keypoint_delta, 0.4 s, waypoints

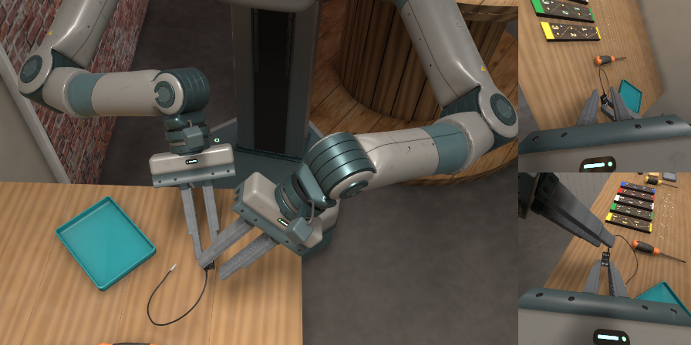R -84 751 406, 14 73 -67, -99 5 -15, 17. L -65 716 362, -66 73 -17, -75 -62 22, 28. Camera 1696, 0 80 60, 100 0 0

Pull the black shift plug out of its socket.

R500500501484501497518499502 L497505499499500500499500500
